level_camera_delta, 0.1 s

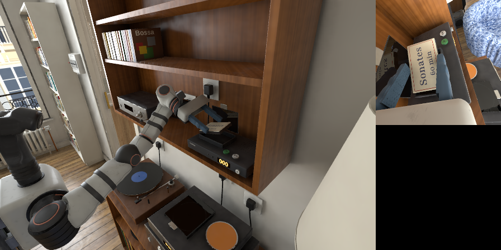R 40 299 580, 67 42 -61, -72 16 -68, 63. Camera 892, -3 44 90, 100 7 0

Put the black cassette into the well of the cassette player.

R502503500501500501491
